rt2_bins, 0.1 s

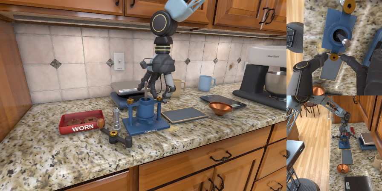R 580 389 1042, 1 0 -100, 91 41 1, 38, tips 0 -31 176, 30 121 161, 0 30 177, -30 124 157. Camera 24 553 1234, 94 -15 -31, -16 -99 2

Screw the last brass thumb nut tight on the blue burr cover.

0 128 128 132 128 128 128 191 128 128 128 128 127 129 128 128 128 128 128 128
